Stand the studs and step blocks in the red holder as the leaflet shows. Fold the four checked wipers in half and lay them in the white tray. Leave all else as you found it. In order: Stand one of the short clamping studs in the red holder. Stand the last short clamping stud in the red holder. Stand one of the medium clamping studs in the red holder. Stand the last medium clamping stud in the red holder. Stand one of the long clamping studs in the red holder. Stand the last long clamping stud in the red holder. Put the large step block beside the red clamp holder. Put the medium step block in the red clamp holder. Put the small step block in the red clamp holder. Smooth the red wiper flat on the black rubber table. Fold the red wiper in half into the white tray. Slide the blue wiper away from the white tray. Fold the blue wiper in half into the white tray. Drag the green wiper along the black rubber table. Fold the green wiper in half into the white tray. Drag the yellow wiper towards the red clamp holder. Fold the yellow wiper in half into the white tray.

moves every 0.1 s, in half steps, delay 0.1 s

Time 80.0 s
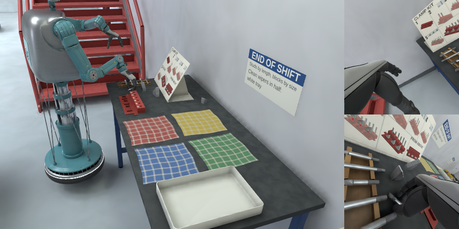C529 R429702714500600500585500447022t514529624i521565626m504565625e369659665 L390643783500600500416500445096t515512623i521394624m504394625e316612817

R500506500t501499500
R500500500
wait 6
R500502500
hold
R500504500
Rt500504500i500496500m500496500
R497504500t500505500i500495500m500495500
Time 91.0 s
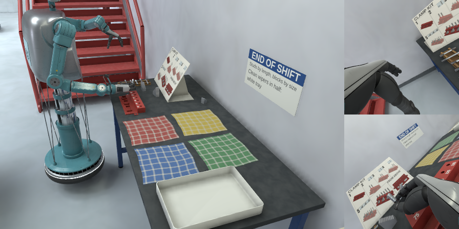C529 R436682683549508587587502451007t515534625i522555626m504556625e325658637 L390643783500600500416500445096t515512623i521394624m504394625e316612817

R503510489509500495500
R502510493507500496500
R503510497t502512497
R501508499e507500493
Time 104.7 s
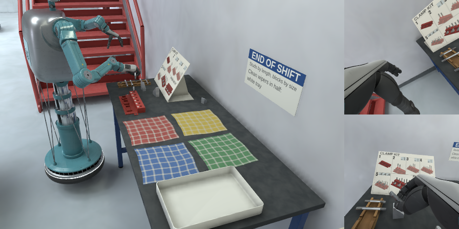C529 R438672708522572566597478492008t515537624i521560625m504560625e373644611 L391643783500600500416500445096t515512623i521394624m504394625e316612817

R500496462526510498500
R502500460526510498500
R502502460526510498500
R502502460526508498500
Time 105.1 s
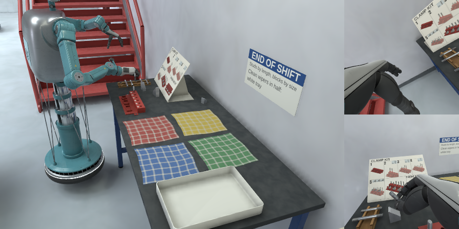C529 R438671702527560575596479482008t515537624i521560625m504560625e365644607 L390643783500600500416500445096t515512623i521394624m504394625e316612817

R500504462526508498500
R500504462526510498500
R502504460526510498500
R502504460526510498500
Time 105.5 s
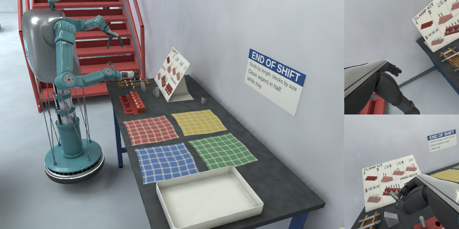C529 R438671694532545583595483473008t515537624i521560625m504560625e351647608 L390643783500600500416500445096t515512623i521394624m504394625e316612817

R500506462526510498500
R502504463526510498500
R502504463526508498500
R503504462526508498500
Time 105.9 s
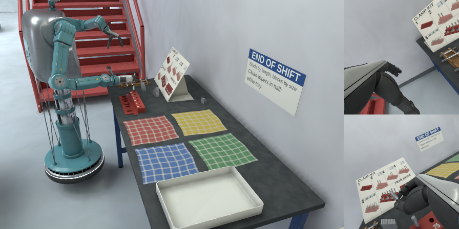C529 R439671686538529588592488464008t515537624i521560625m504560625e338651614 L390643783500600500416500445096t515512623i521394624m504394625e316612817

R502504463526510498500
R500504465524510500500
R500506467524508500500
R503512470521506500500
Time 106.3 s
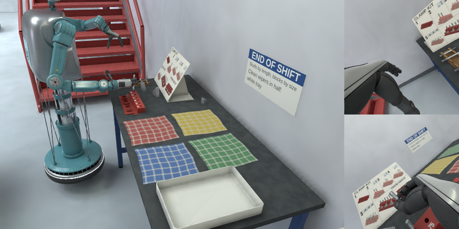C529 R439671677545510589589495456008t515537624i521560625m504560625e330654623 L390643783500600500416500445096t515512623i521394624m504394625e316612817

R502516476516506499500e490512534
R502522485510504499500
R499530493507502499500
R500532497503502500500
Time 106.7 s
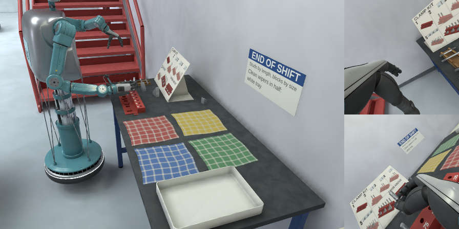C529 R440674673548501588588499452008t515537624i521560625m504560625e329656628 L390643783500600500416500445096t515512623i521394624m504394625e316612817

R501534499
R500532500
R500528500
R500520500
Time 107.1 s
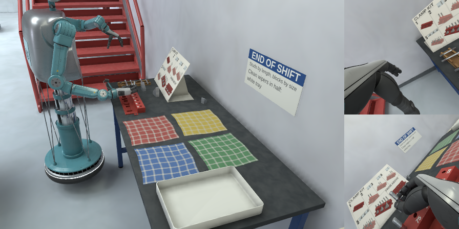C529 R440681672548500588588500452008t515537624i521560625m504560625e330658632 L390643783500600500416500445096t515512623i521394624m504394625e316612817

R500514500
R500510500
R500506500
hold
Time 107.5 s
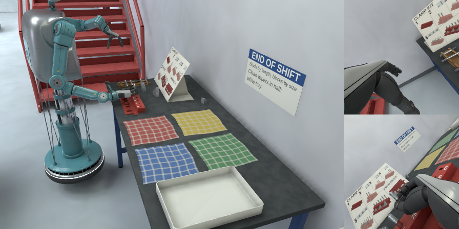C529 R440684672548500588588500452008t515537624i521560625m504560625e331658634 L390643783500600500416500445096t515512623i521394624m504394625e316612817

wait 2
R500502500
R501502501
R501502501
R500504503
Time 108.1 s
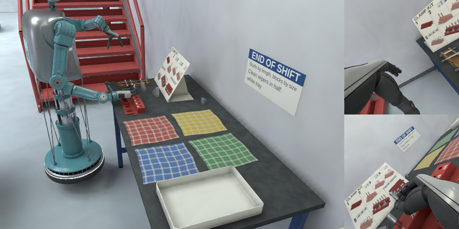C529 R440685672548500588588500452008t515537624i521560625m504560625e331659634 L390643783500600500416500445096t515512623i521394624m504394625e316612817

R500508503
R501508501
R501510499
R500510500
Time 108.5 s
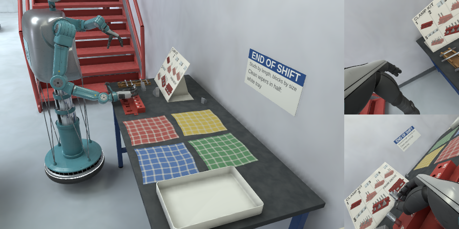C529 R440686673548500588588500452008t515537624i521560625m504560625e332659635 L390643783500600500416500445096t515512623i521394624m504394625e316612817

R500508500
R500508500
R500510500
R500510500
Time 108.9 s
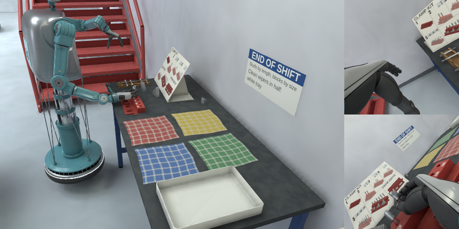C529 R440688673548500588588500452008t515537624i521560625m504560625e332659636 L390643783500600500416500445096t515512623i521394624m504394625e316612817

R500508500
R500506500
R500504500
hold
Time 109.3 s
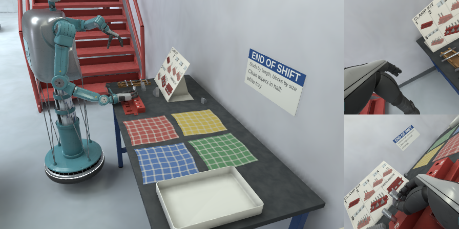C529 R440690673548500588588500452008t515537624i521560625m504560625e333660637 L390643783500600500416500445096t515512623i521394624m504394625e316612817

hold
hold
Rt500503499i500498499m500499500
Rt501500500i500499500m500499500
Rt500499500i500501500m500501500
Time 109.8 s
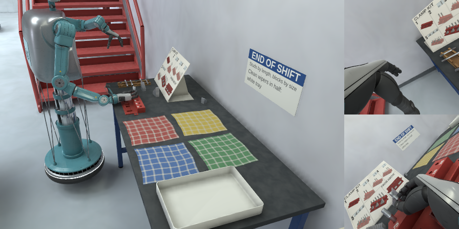C529 R440690673548500588588500452009t515537624i521560624m504560625e333660637 L390643783500600500416500445096t515512623i521394624m504394625e316612817

Rt500498500i500502500m500502500
Rt500498500i500503500m500503500
Rt500497500i500503500m500503500
Rt500496500
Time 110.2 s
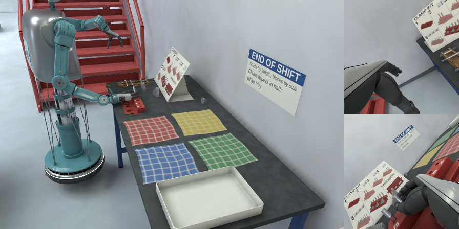C529 R440690673548500588588500452014t515534624i521562625m504563625e333660637 L390643783500600500416500445096t515512623i521394624m504394625e316612817

Rt500496500m500502500
Rt500496500i500501500
Rt500497501i500501501
hold
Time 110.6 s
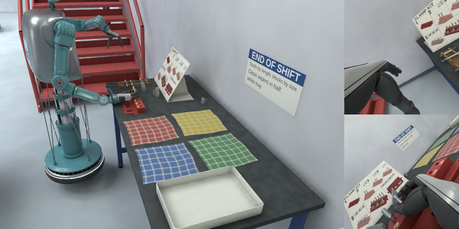C529 R440690673548500588588500452020t515530624i521564625m504565625e333660637 L390643783500600500416500445096t515512623i521394624m504394625e316612817

hold
hold
hold
hold
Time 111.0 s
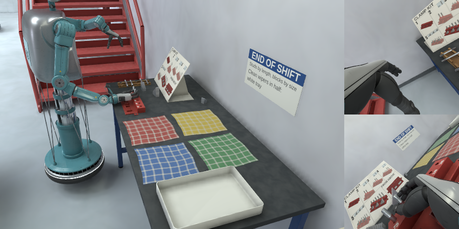C529 R440690673548500588588500452022t515528625i521565626m504565625e333660637 L390643783500600500416500445096t515512623i521394624m504394625e316612817

R497498497
R496496493
R493490487
R489484483
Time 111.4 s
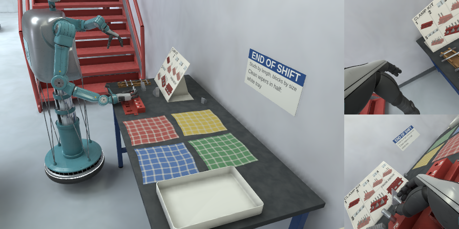C529 R440690672548500588588500452022t515528625i521565626m504565625e333659636 L390643783500600500416500445096t515512623i521394624m504394625e316612817

R490478480
R491470481497498500500
R493460487493496501500
R496452496489496500500
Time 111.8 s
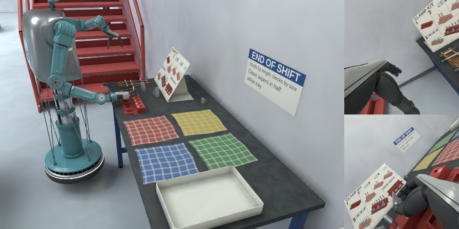C529 R438684668548502588588499452022t515528625i521565626m504565625e330657631 L390643783500600500416500445096t515512623i521394624m504394625e316612817

R497454508484494501500
R496462520480492502500
R497474530474490502500
R496484537472490502500
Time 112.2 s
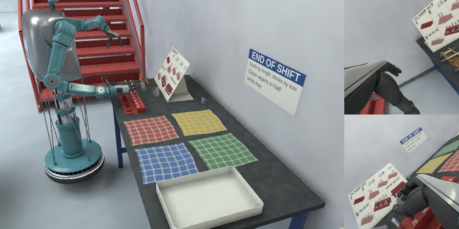C529 R437676671542516589591494458022t515528625i521565626m504565625e329652619 L390643783500600500416500445096t515512623i521394624m504394625e316612817

R495490542469488501500
R494492546469488501500
R494494546469488501500
R494494546470488503500e569468445
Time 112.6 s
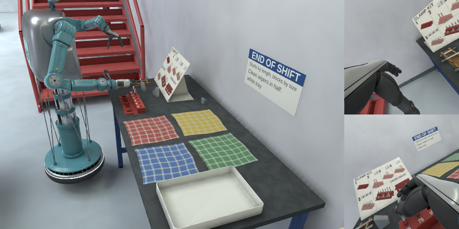C529 R435675679536534587593487467022t515528625i521565626m504565625e334648611 L390643783500600500416500445096t515512623i521394624m504394625e316612817

R495494548470488503500
R495494548469488501500
R494494546467488503500
R494494546467488503500
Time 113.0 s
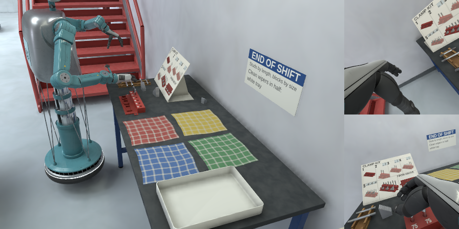C529 R434674689528553580596482478022t515528625i521565626m504565625e350642601 L390643783500600500416500445096t515512623i521394624m504394625e316612817

R494494546467488503500
R495494548467488503500
R494498549467488503500e581488523
R493502552469488501500
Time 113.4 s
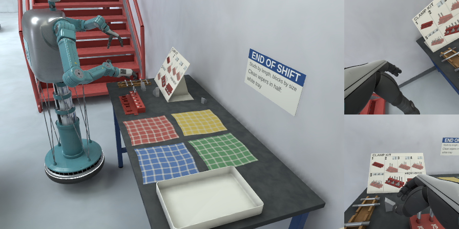C529 R432674700520573565598480492022t515528625i521565626m504565625e372637602 L390643783500600500416500445096t515512623i521394624m504394625e316612817

R493508555470488503500
R492514556469486504500
R492516559467486503500
R492518562467488503500
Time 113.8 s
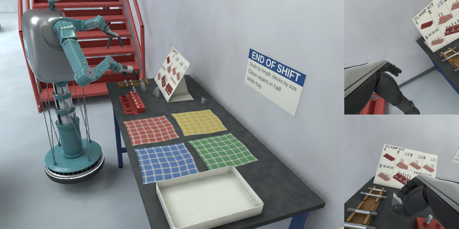C529 R430677709514585550598481504022t515528625i521565626m504565625e380640611 L390643783500600500416500445096t515512623i521394624m504394625e316612816

R492518562470488503500
R492520562470488503500
R492520562469488501500
R490520563467488503500e529512590
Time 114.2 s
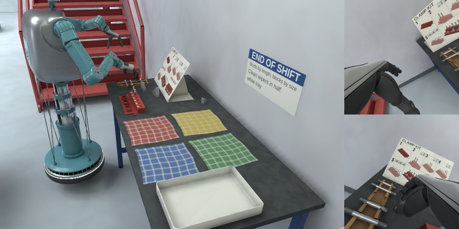C529 R428681722509595531598486516022t515528625i521565626m504565625e387646628 L390643783500600500416500445096t515512623i521394624m504394625e316612816

R490520560469488501500
R493520558470488503500
R494524549476490503500
R494526538482494501500
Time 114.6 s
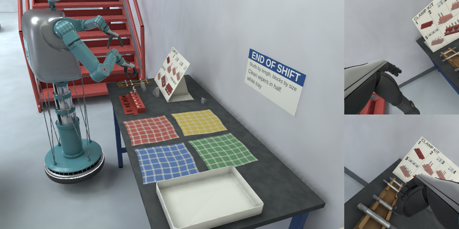C529 R426686733505599509596492528022t515528625i521565626m504565625e391648647 L390643783500600500416500445096t515512623i521394624m504394625e316612817

R495532524489496500500
R498532513494498500500
R500532503
R500530500
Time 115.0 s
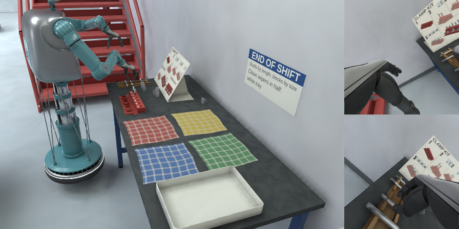C529 R426692738505600502595495530022t515528625i521565626m504565625e391649656 L390643783500600500416500445096t515512623i521394624m504394625e316612816

R500526500
R500522500
R500518500
R500514500
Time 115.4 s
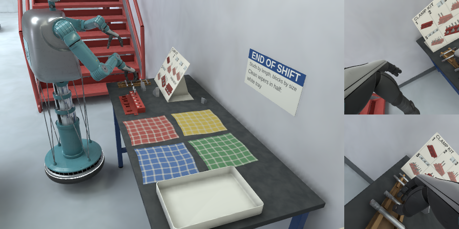C529 R426698738505600502595494530022t515528625i521565626m504565625e389650656 L390643783500600500416500445096t515512623i521394624m504394625e316612817

R500510500
R500506500
R500504500
hold
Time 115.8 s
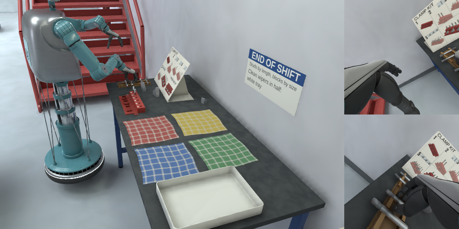C529 R426700738505600502595495530022t515528625i521565626m504565625e389650656 L390643783500600500416500445096t515512623i521394624m504394625e316612817

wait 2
Rt500506500i500495500m500496501
hold
Rm500495500
Rt500505499i500496499m501498499
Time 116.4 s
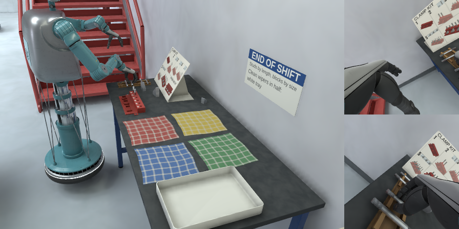C529 R426700738505600502595494530015t515532625i521561626m504562626e389650656 L390643783500600500416500445096t515512623i521394624m504394625e316612817

Rt500502500i500497500m500497500
Rt500505500i500496500m500495500
Rt500499500i500499500
Rt500503499i500497499m500499499
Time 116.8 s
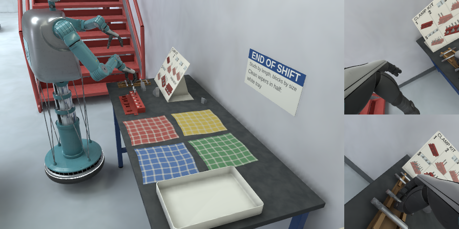C529 R426700738505600502595494530010t515535625i521559626m504559626e389650656 L390643783500600500416500445096t515512623i521394624m504394625e316612817

Rt501507497i500495498m500499498
Rt501512496i500493497m501498498
Ri499493497m501497498
hold
hold
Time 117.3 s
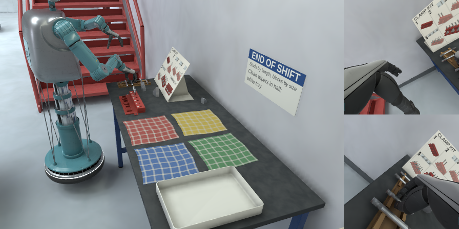C529 R426700737505600502595494530008t515536624i521558625m504559625e389650656 L390643783500600500416500445096t515512623i521394624m504394625e316612817

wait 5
R500498500
R500494500
R500490500
R500486500
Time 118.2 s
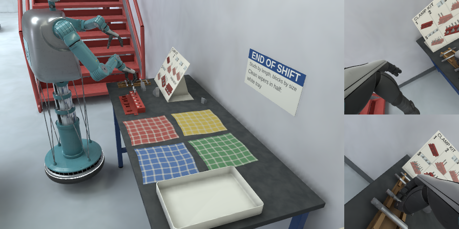C529 R426699738505600502595495530008t515536624i521558625m505559625e389650656 L391643783500600500416500445096t515512623i521394624m504394625e316612817

R500480500e511492498
R500474500
R500468497
R502462496503500500500
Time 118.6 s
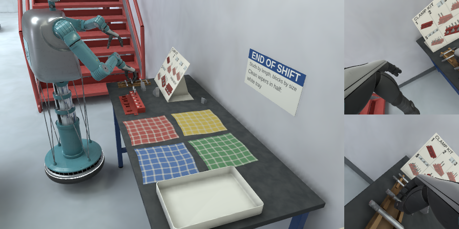C529 R426696737505600502595494530008t515536624i521558625m505559625e391649655 L390643783500600500416500445096t515512623i521394624m504394625e316612817

R502460490506502500500
R505462482508504500500
R507468472514506498500
R507472466520508498500
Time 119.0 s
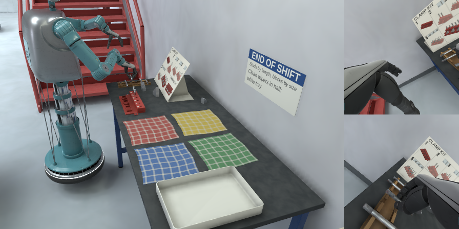C529 R426687735505600507596493528008t515536624i521558625m505559625e392648650 L390643783500600500416500445096t515512623i521394624m504394625e316612817

R507476461523508498500
R510476455524510500500
R509478454526510498500
R509478454526510498500e489486429
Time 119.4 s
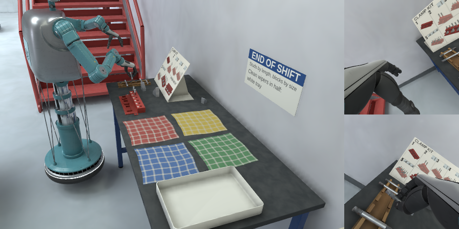C529 R428682728507597521597488521008t515536624i521558625m505559625e390648640 L390643783500600500416500445096t515512623i521394624m504394625e316612817

R509478454526508498500
R510478455526508498500
R509480457526510498500
R508480455526510498500
